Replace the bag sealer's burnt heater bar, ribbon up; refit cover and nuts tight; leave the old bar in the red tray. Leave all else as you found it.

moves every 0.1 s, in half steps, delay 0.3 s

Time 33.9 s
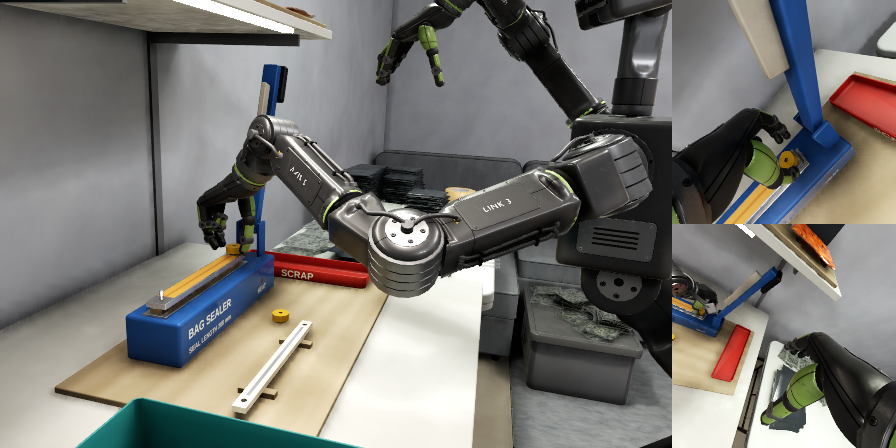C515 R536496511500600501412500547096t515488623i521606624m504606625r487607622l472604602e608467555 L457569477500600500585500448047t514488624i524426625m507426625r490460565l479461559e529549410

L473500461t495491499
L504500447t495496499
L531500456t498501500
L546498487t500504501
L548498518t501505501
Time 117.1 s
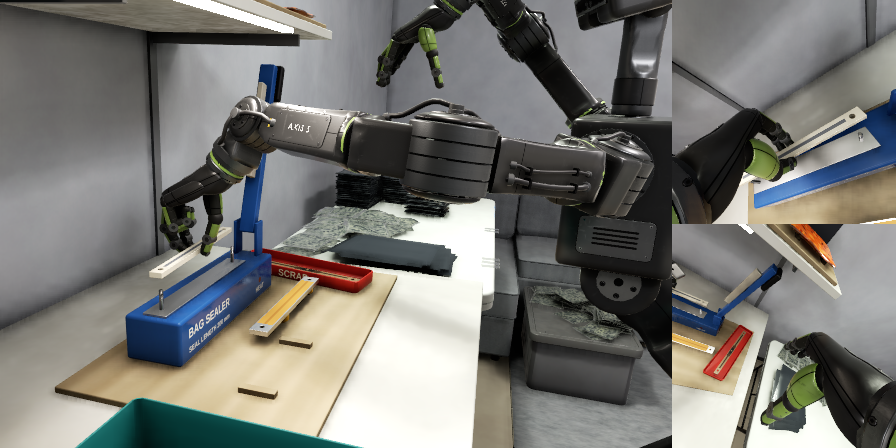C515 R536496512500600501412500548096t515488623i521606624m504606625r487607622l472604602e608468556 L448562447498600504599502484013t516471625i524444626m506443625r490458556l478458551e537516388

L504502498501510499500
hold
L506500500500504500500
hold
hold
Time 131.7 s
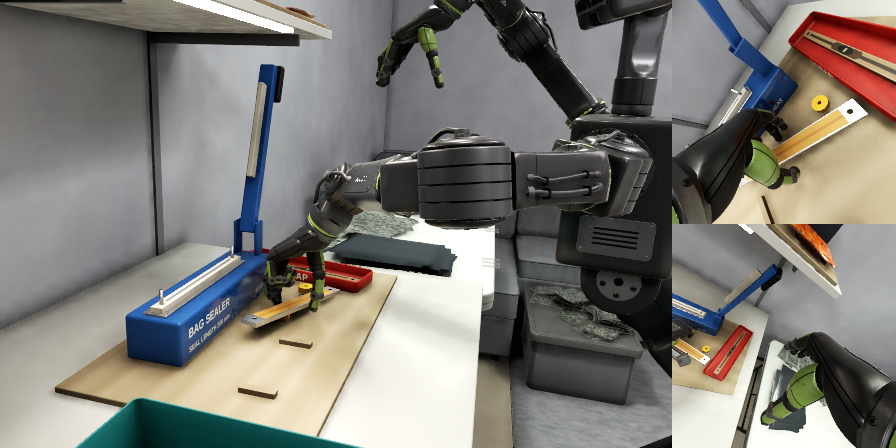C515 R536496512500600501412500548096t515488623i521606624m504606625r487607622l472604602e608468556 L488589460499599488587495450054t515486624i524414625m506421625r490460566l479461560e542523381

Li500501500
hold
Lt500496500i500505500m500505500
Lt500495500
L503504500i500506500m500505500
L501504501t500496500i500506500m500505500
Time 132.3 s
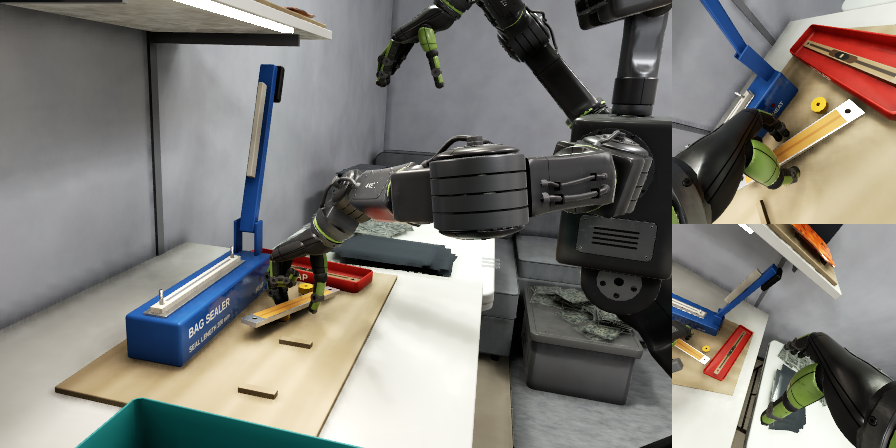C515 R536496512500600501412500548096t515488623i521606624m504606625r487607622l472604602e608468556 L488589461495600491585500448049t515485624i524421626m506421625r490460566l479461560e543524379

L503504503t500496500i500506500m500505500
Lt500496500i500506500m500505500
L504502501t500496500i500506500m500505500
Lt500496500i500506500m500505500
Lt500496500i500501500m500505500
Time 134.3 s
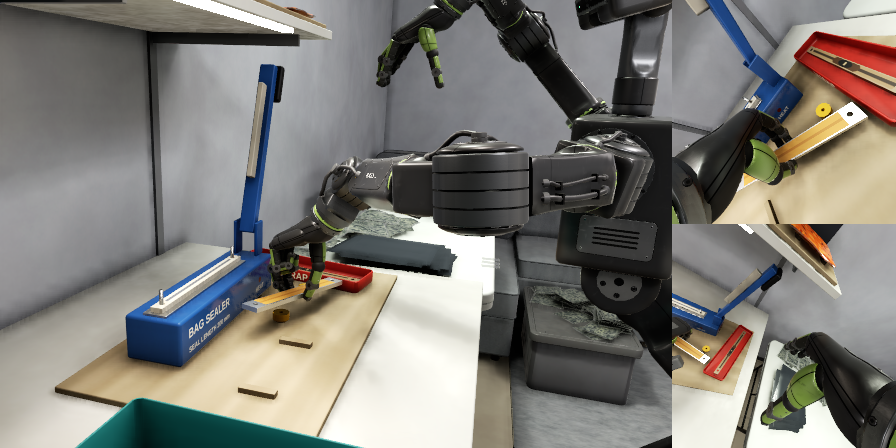C515 R536496512500600501412500548096t515488623i521606624m504606625r487607622l472604602e608468556 L488584461495600491585500448025t515475624i524436626m506435625r490460558l479460552e543523379

Lr499499499l500499499
L504500501
hold
L503498500500498500500
L504482498
L501462499500498500500
L491434495503496500500e483476522
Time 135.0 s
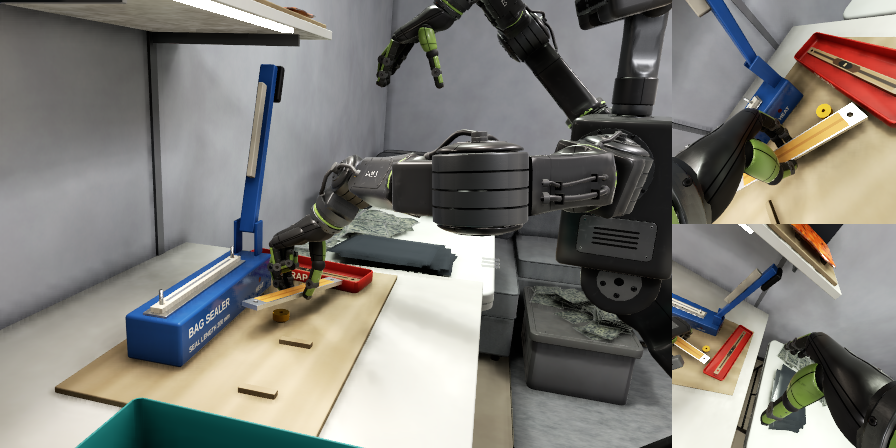C515 R536496512500600501412500548096t515488623i521606624m504606625r487607622l472604602e608468556 L488584461495600491586500448025t515475624i523436626m506435625r490458556l478458551e543523379

L475414489504492498500
L452414479504486498500
L432430472505484497500
L416454466508482497500
L407476460510480498500
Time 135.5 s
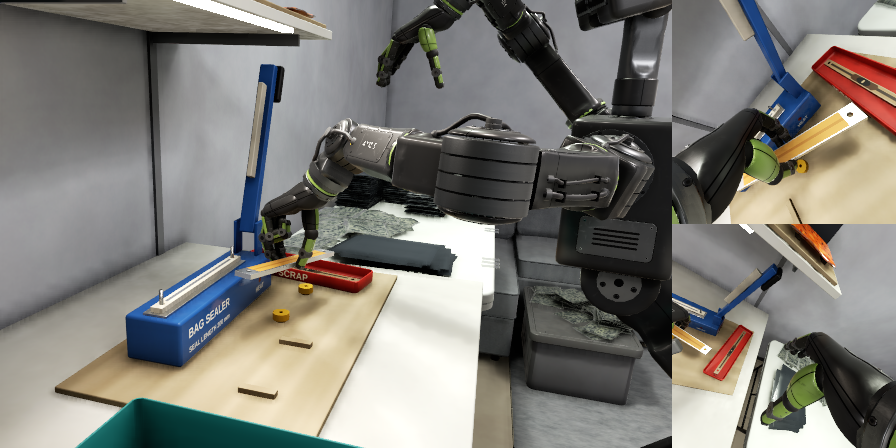C515 R536496512500600501412500548096t515488623i521606624m504606625r487607622l472604602e608468556 L481566459496600494589500454025t515475624i523436626m506435625r490458556l478458551e544518379

L405492459507480498500
L411498462507480498500e456486562
L436500473506486500500
L464498484504492501500
L485500492501496501500
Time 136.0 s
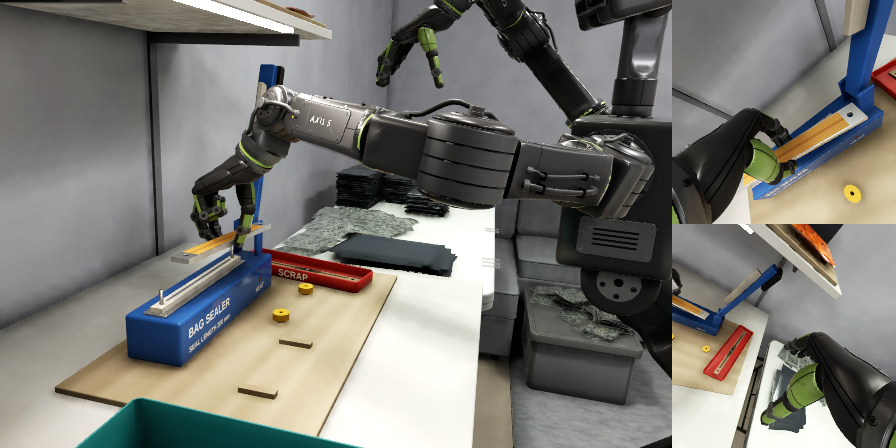C515 R535496512500600501412500548096t515488623i521606624m504606625r487607622l472604602e608468556 L455559449501600502596500471025t515475624i523436626m506435625r490458556l478458551e539516385

L498500496
L504500498499498501500
L504500498
hold
hold
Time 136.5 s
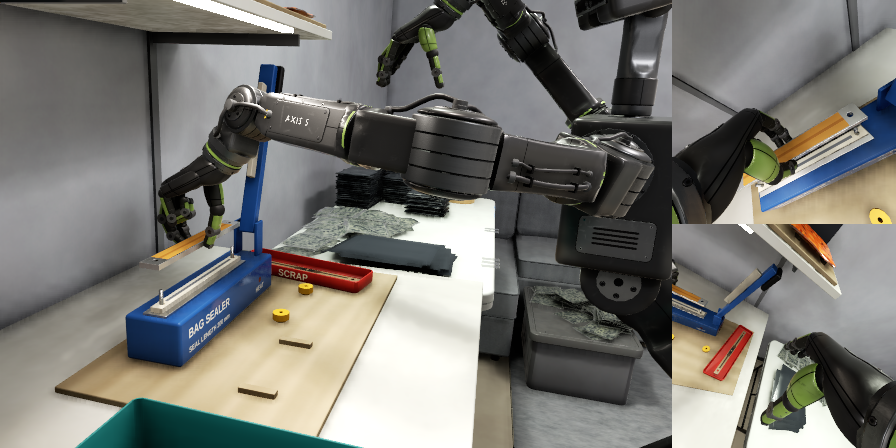C515 R536496512500600501412500548096t515488623i521606624m504606625r487607622l472604602e608468556 L449559446500600503597500475025t515475624i523436626m506435625r490458556l478458551e537515388

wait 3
L511510499
L515522498
L518530497
L515530498
L511522499
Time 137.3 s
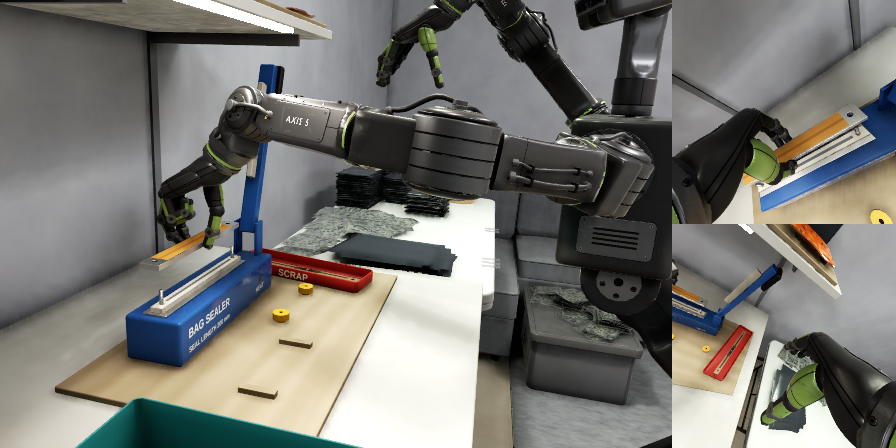C515 R536496512500600501412500548096t515488623i521606624m504606625r487607622l472604602e608468556 L450561446500600503597501476025t515475624i523436626m506435625r490458556l478458551e538516387

L507512501
L504506501
L503506503
L503508503
L503508503
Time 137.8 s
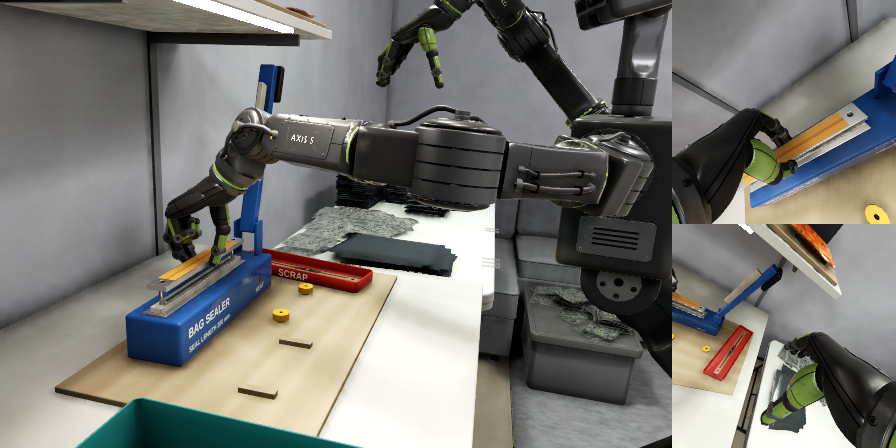C515 R536496512500600501412500548096t515488623i521606624m504606625r487607622l472604602e608468556 L451567446500600503597501476025t515475624i523436626m506435625r490458556l478458551e538518386

L506506500
L507504498
hold
L507500498
hold
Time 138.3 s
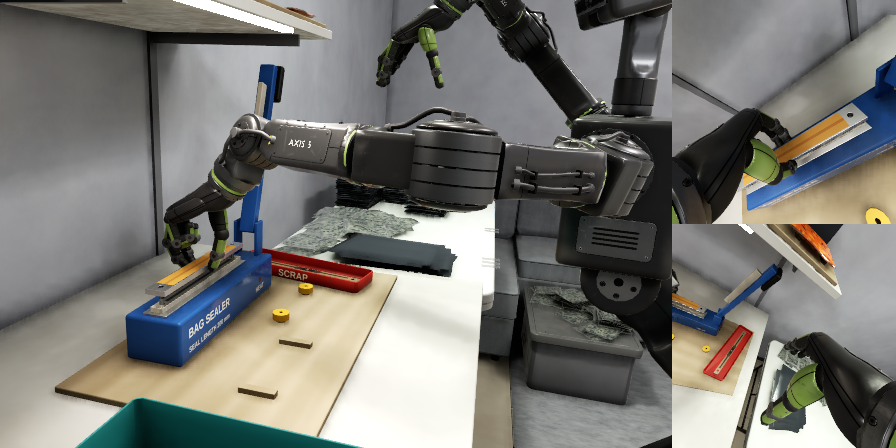C515 R536496512500600501412500548096t515488623i521606624m504606625r487607622l472604602e608468556 L451569446500600503597501476025t515475624i523436626m506435625r490458556l478458551e538518386

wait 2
L507504501
L508506499500502500500
L506508500
L504508501
L503506503
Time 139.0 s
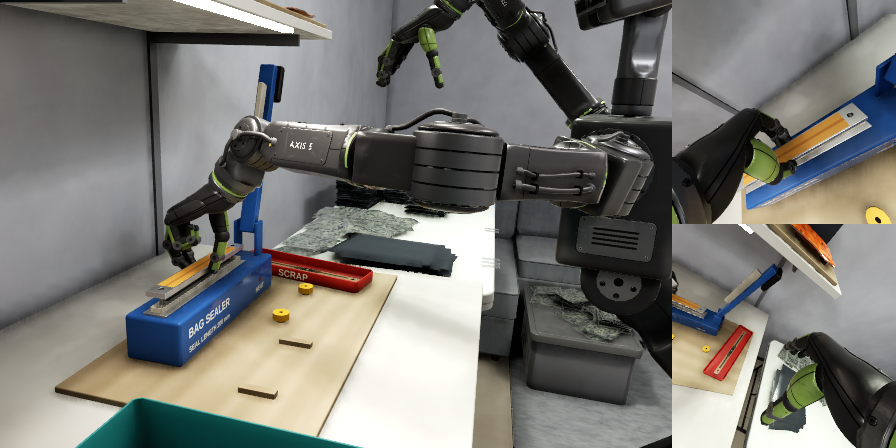C515 R536496512500600501412500548096t515488623i521606624m504606625r487607622l472604602e608468556 L451570446500600503597501475025t515475624i523436626m506435625r490458556l478458551e538519386

L504506501
L506508500
L507508498
L507506498
hold
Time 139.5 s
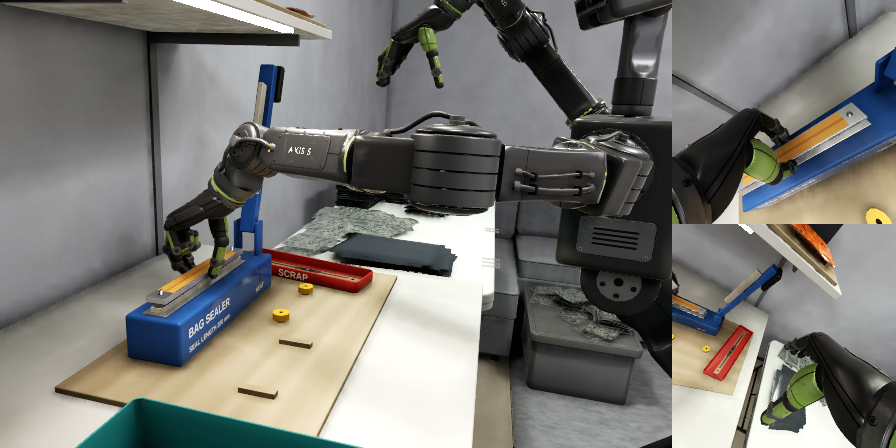C515 R536496512500600501412500548096t515488623i521606624m504606625r487607622l472604602e608468556 L451572446500600503597501475025t515475624i523435626m506435625r490458556l478458551e538519386

hold
Lt502483496i499510497m500507498r500499500
Lt500494499i500503499m500502499
Lt500501500i500499500m500499500r500501500
Lt500503500i500497500m500497500r500501500
Lt500505500i499495500m500495500
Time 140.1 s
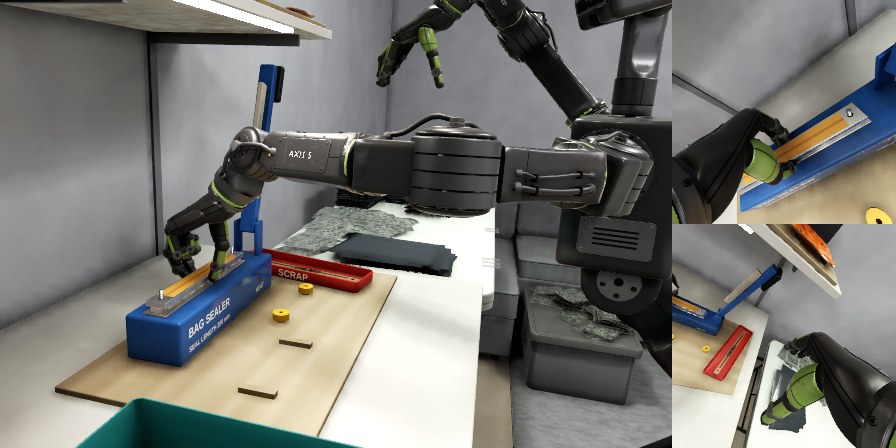C515 R536496512500600501412500548096t515488623i521606624m504606625r487607622l472604602e608468556 L451573446500600503597501475027t515476624i524434626m506434625r490458556l478458551e538520386

L506496500t500515500i499482499m500485500r500500503l500501504
L506486500t500510500i500486499r500501504l500501503
L509472502r500501507l501502506
L524462516499500501500m500498500l500501503
L543462530497500500500r500500504l500500503
L562480547t500499500i500501500r500500502l500500502e482482529
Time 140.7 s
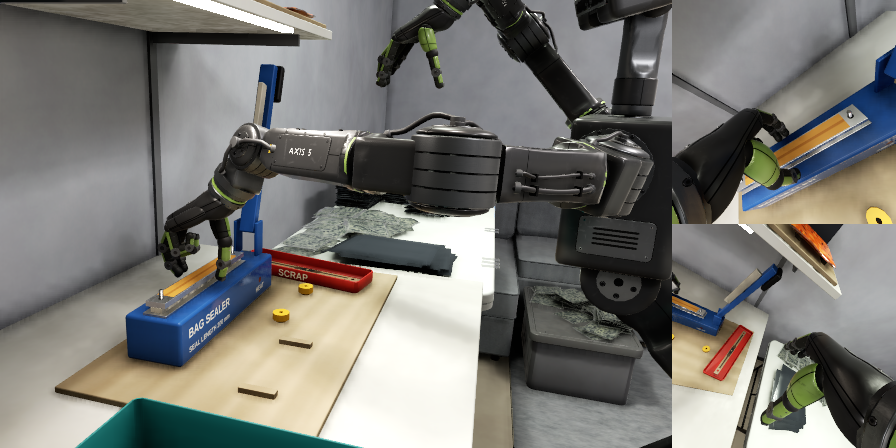C515 R536496512500600501412500548096t515488623i521606624m504606625r487607622l472604602e608468556 L451570446500600503597501475055t515488624i523418625m506419625r490460561l478460555e538519386

L577502558r500500502l501501502
L582510564497500500500l501500501
L579512567l501500501
L577514570
L574514571
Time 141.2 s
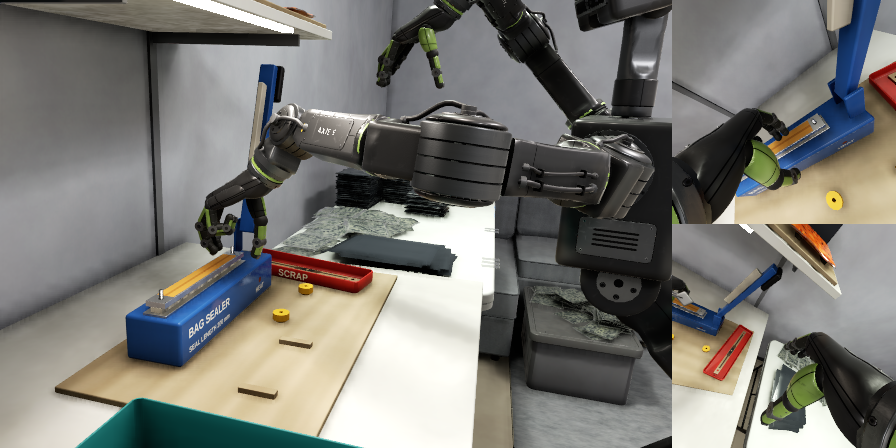C515 R536496512500600501412500548096t515488623i521606624m504606625r487607622l472604602e608468556 L467566459499600501597501475054t515488624i523419625m506419625r490460566l479461559e539517385

L571520574499500499500e459488568
L564528573e458488575
L550546558499500499500
L539564540
L522556520
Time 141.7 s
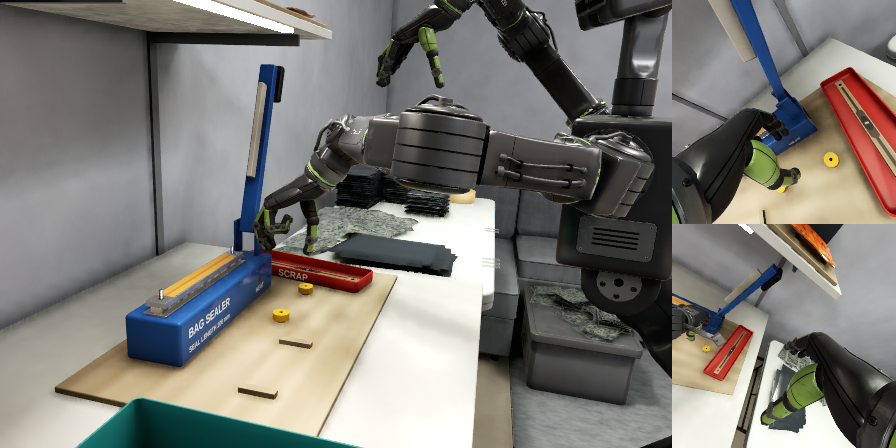C515 R536496512500600501412500548096t515488623i521606624m504606625r487607622l472604602e608468556 L486570479499600500597501475054t515488624i523419625m506419625r490460566l479461559e533514395

L510538506
L504520501
L504508501
hold
hold
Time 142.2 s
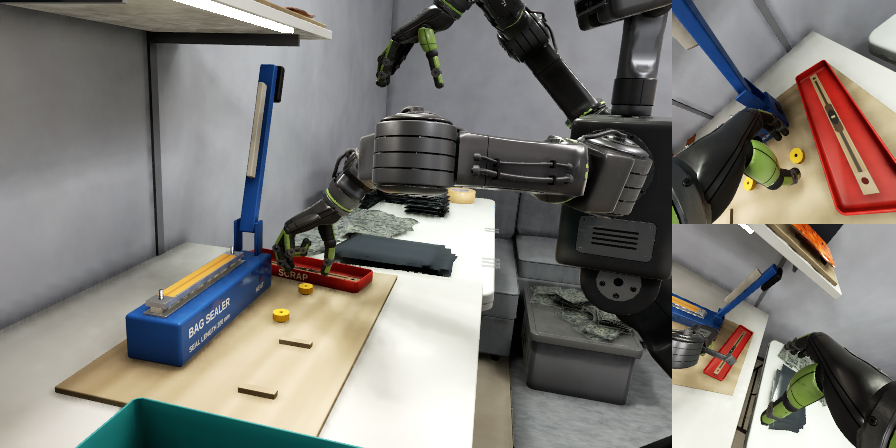C515 R536496512500600501412500548096t515488623i521606624m504606625r487607622l472604602e608468556 L491583484500600500597500475054t515488624i523419625m506419625r490460566l479461559e529518400

hold
L504502498
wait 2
L503510497t500495500i500505500m500505500
L502520494
L504526496t500495500i500505500m500505500
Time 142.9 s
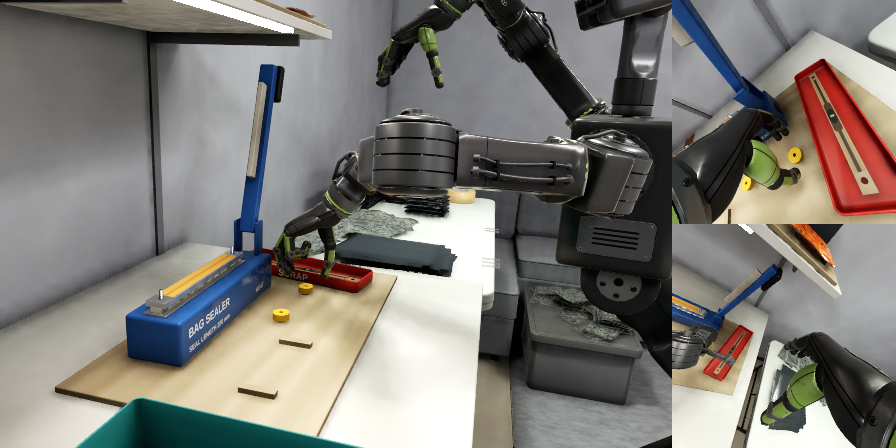C515 R536496512500600501412500548096t515488623i521606624m504606625r487607622l472604602e608468556 L491583484500600500597500475054t515488624i523419625m506419625r490460566l479461559e529518400

L503530497t500496500i500504500m500505500
L503528500t500496500i500504500m500505500
L506522500t500496500i500504500m500505500
L506514500t500496500i500504500m500505500
L504508498t500496500i500504500m500505500
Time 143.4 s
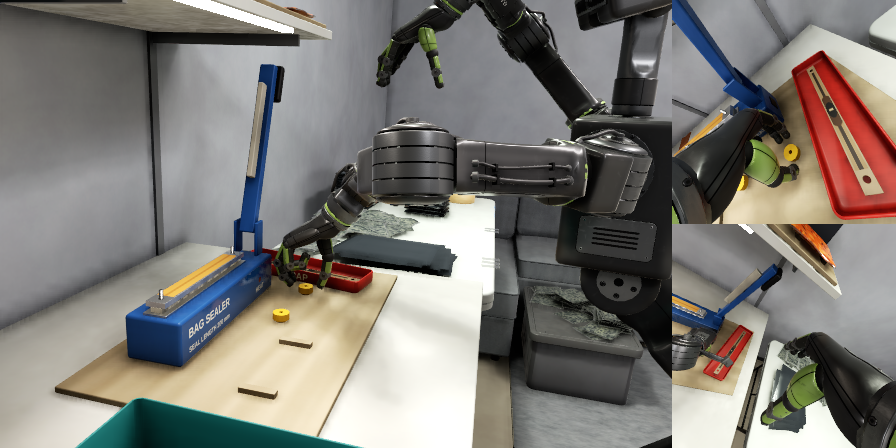C515 R536496512500600501412500548096t515488623i521606624m504606625r487607622l472604602e608468556 L490590484500600500597500475039t515481624i523426625m506427625r490460566l479461559e529521400

L503504500t500495500i500504500m500505500
Lt500495500i500504500m500505500e489496528
L503502500499500499500t500494500i500504501m500505500
Lt500493500i500504501m500505500
Lt500493500i500505500m500505500
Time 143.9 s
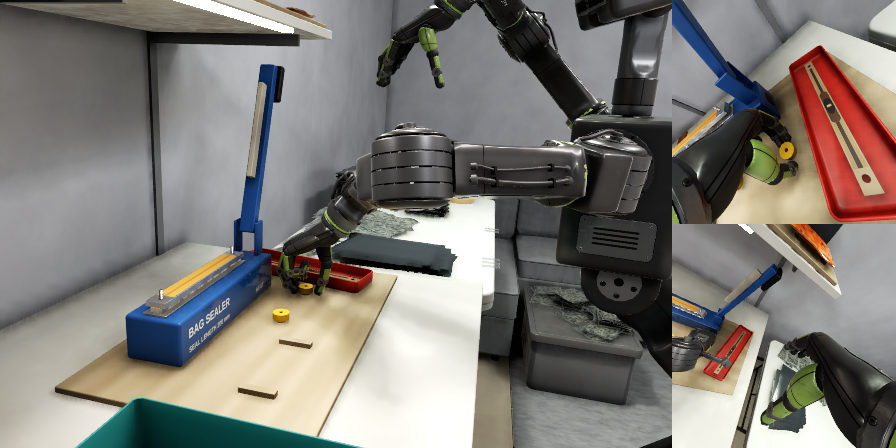C515 R536496512500600501412500548096t515488623i521606624m504606625r487607622l472604602e608468556 L490591484500600500597500475028t515477625i523433625m506435625r490460566l479461559e529521401

Lt500497499i500507499m500506499
L506500500t500494498i500503499m500501499
L506496500t501487497i499504499m500503498r500500499l500500499
L506486500t502480495i499507498m500505497r500500497l500500497
L503478500t502479494i499510497m500509496
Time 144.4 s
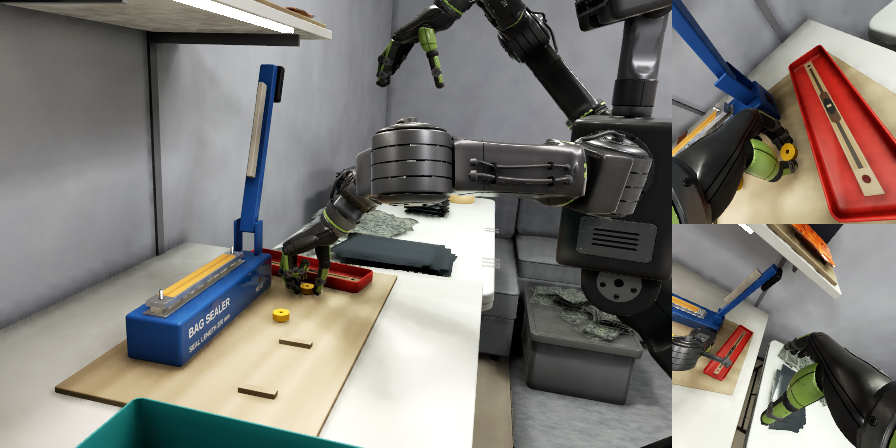C515 R536496512500600501412500548096t515488623i521606624m504606625r487607622l472604602e608468556 L490591484501600500597499475021t515475625i524438626m506440626r490460566l479461559e529521401

L503476500i498511496r500500497l501500497
L506480500r500500497
L506488500l501499498
Lt503481494r500500497l500500498
hold
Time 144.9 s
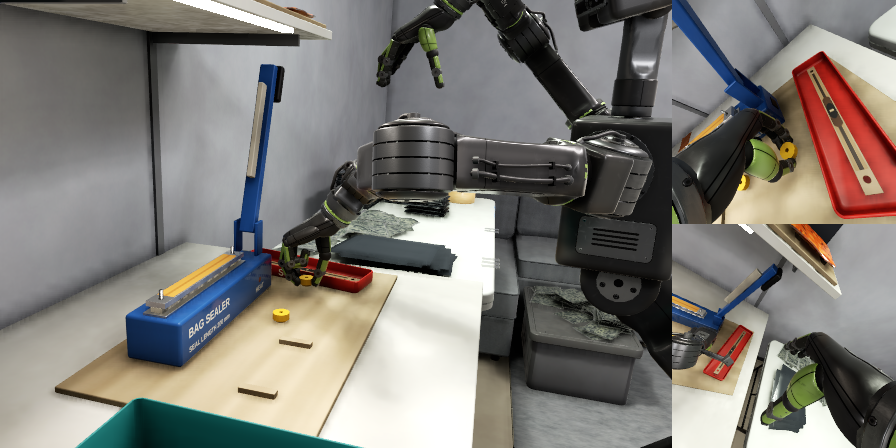C515 R536496512500600501412500548096t515488623i521606624m504606625r487607622l472604602e608468556 L490586484500600500597500475018t514472625i524437626m507440625r490460562l479461555e529519400

L503500500r500499497l500500498
hold
hold
L506484500r500499498l500499499
L506462500
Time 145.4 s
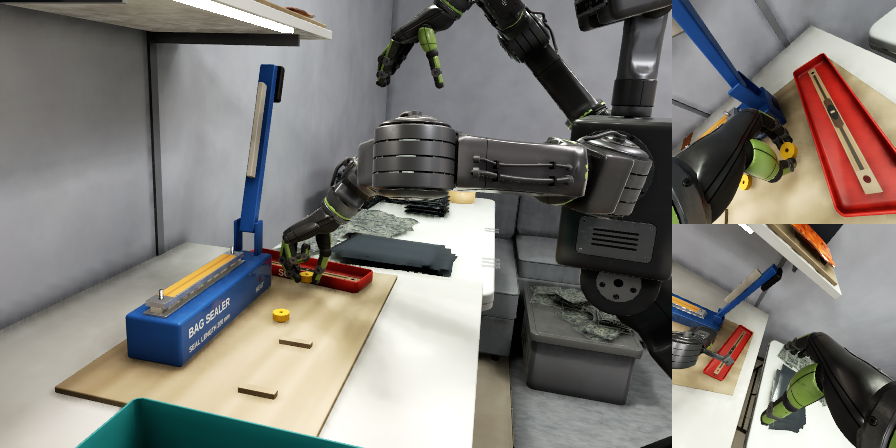C515 R536496512500600501412500548096t515488623i521606624m504606625r487607622l472604602e608468556 L490586484500600500597499475018t515472625i524437626m507440625r490459558l479460553e529519400

L503432500500498500500
L498414496500496500500r499499499l500499499
L476418482500496500500e498472514
L450438466500496500500e499482507
L426466456500496500500e495496512
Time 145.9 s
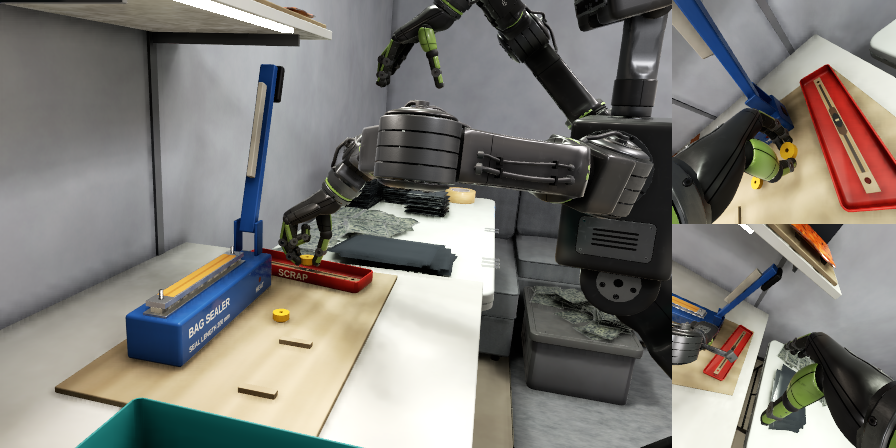C515 R536496512500600501412500548096t515488623i521606624m504606625r487607622l472604602e608468556 L490572483500600500597500477018t515472625i524437626m507440625r490458556l478459551e531514399

L413490453499496501500e490508518
L407500458499496501500e482510532
L411500464501496501500e475506547
L438502477
L464500487499498501500
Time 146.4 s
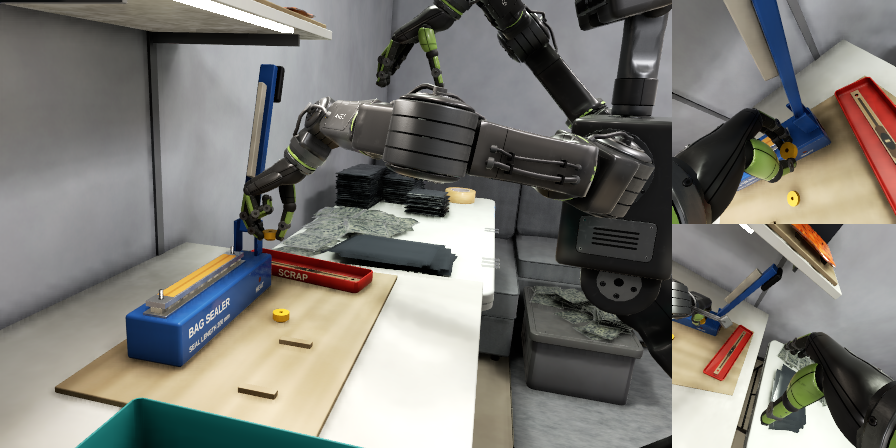C515 R535496512500600501412500548096t515488623i521606624m504606625r487607622l472604602e608468556 L469563473501600500598499480018t515472625i524437626m507440625r490458556l478458551e532512396

L485500492
L497500497t504481495m499509496r500499500
hold
hold
hold
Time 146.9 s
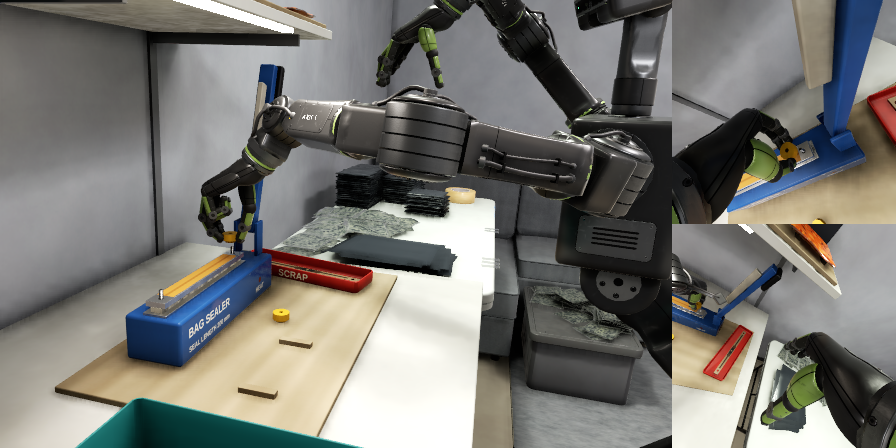C515 R536496512500600501412500548096t515488623i521606624m504606625r487607622l472604602e608468556 L458563469500600500598500482018t515472625i524437626m506440625r490457556l478458551e531513398

hold
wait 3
L505504507503500500500
L507510514t501480494m500507497
L507514514503500500500
L506516511
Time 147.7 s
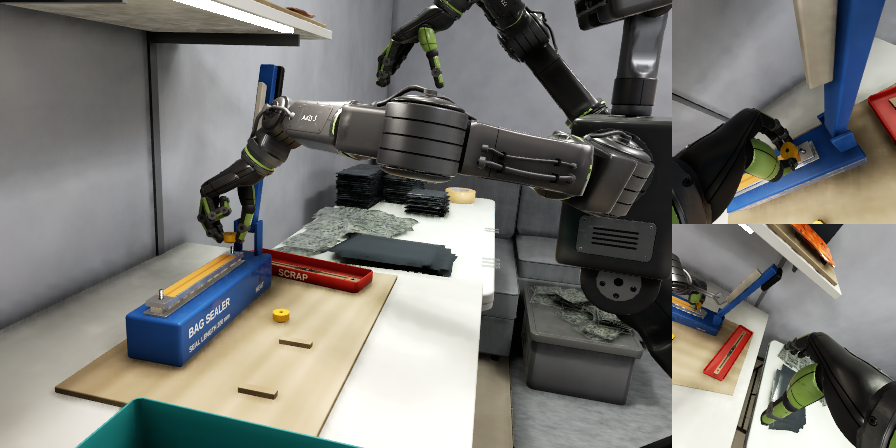C515 R536496512500600501412500548096t515488623i521606624m504606625r487607622l472604602e608468556 L457563469500600500598500482018t516472625i523437626m506441625r490457556l478458551e531513399

L506512505
L506508500
hold
L506502500
hold
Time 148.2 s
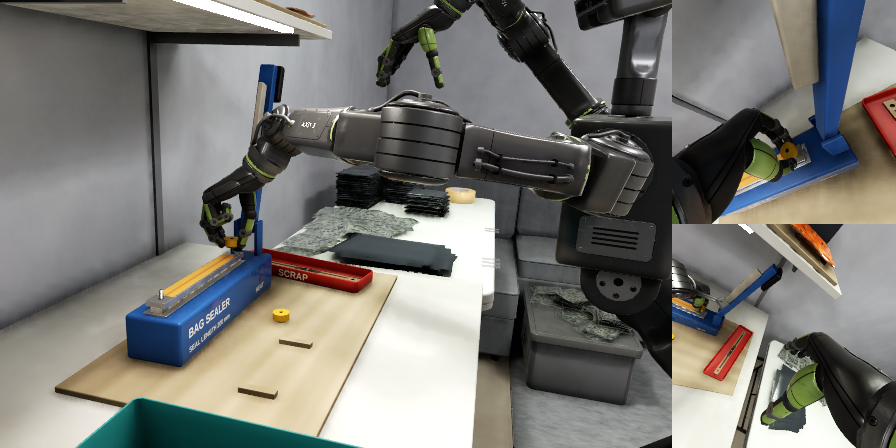C515 R536496512500600501412500548096t515488623i521606624m504606625r487607622l472604602e608468556 L458567472500600502598500482018t515472625i523437626m506440625r490457556l478458551e530514400

hold
hold
L506504500
L506508500
L506508500
L504506498500506500500
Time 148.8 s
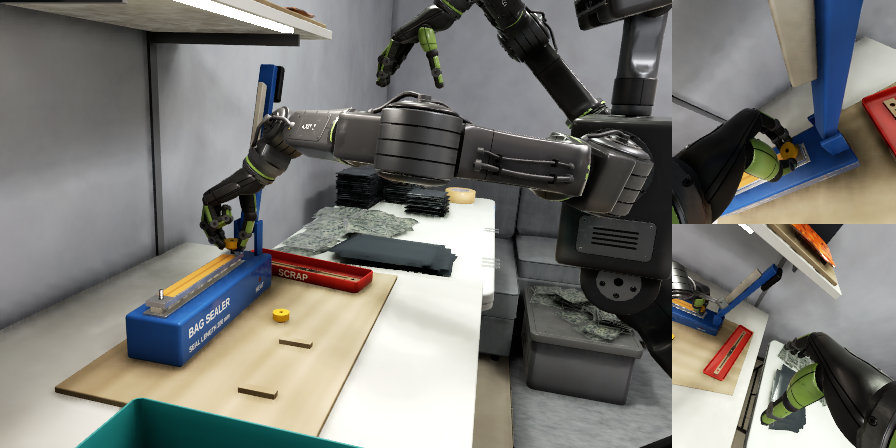C515 R536496512500600501412500548096t515488623i521606624m504606625r487607622l472604602e608468556 L458567472500600502598500482018t515472625i523437626m506440625r490457556l478458551e530514400

L504502498500534500500
L504502498499564501500
L504500498500552503500
L505500497501522501500
hold
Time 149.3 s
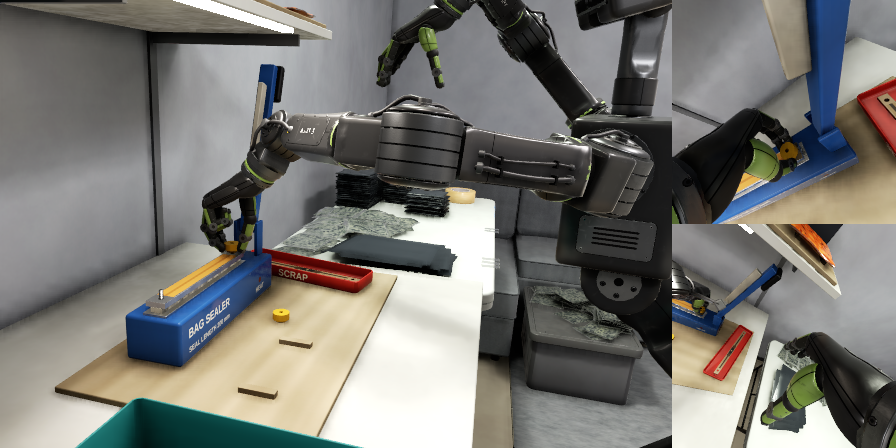C515 R536496512500600501412500548096t515488623i521606624m504606625r487607622l472604602e608468556 L458569472501600502594500465018t516472625i523437626m506440625r490457556l478458551e531517397

hold
Lt500484495i499510497m500506497
Lt500493498i500504499m500503499
Lt500501500i500499500m500499500
Lt500503500i499497500m500497500
